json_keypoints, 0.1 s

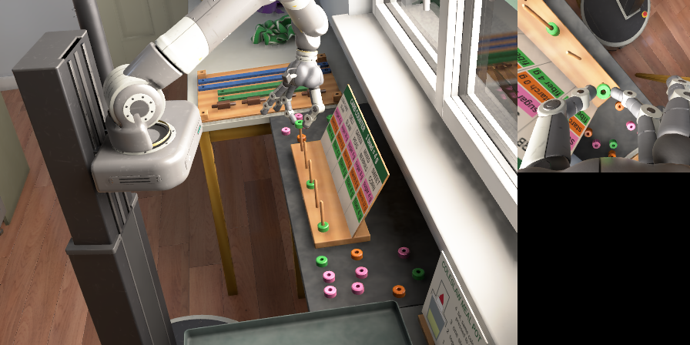R 384 411 132, -16 -23 -96, -83 56 0, 23, tips 0 -25 176, 30 110 168, 0 22 178, -30 110 168. Camera 531 -1227 1083, -14 81 -56, 99 10 -11
{"arm": {"points": [402.9, 437.9, 246.8, 401.7, 398.4, 131.5, 365.9, 422.7, 131.6], "thumb": [0.0, -24.8, 175.9], "index": [30.3, 110.4, 167.9], "middle": [0.0, 21.8, 177.8], "ring": [-30.3, 109.5, 168.1]}}

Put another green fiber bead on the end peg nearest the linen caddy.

{"arm": {"points": [403.0, 437.9, 229.7, 395.6, 402.8, 114.3, 372.3, 418.7, 114.4], "thumb": [0.0, -21.6, 174.9], "index": [30.3, 110.3, 168.1], "middle": [0.0, 17.5, 176.9], "ring": [-30.3, 109.7, 167.9]}}
